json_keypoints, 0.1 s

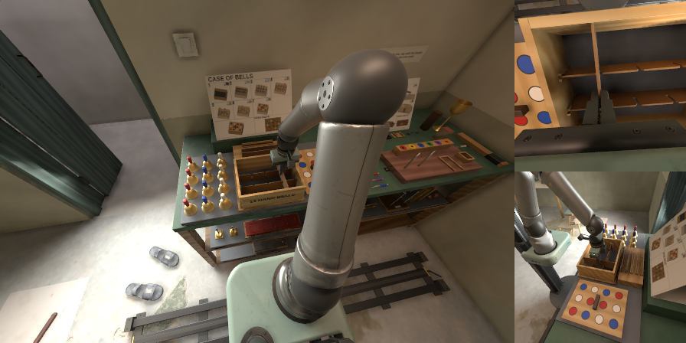R 460 -60 112, -1 0 -100, 0 100 0, 2. Camera 8 136 703, 62 -12 -78, -18 -98 0
{"arm": {"points": [460.8, -60.6, 232.4, 460.1, -71.3, 112.4, 460.1, -49.5, 112.4]}}

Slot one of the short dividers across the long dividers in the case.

{"arm": {"points": [460.2, -59.7, 217.9, 459.9, -69.5, 97.9, 459.8, -49.4, 97.9]}}
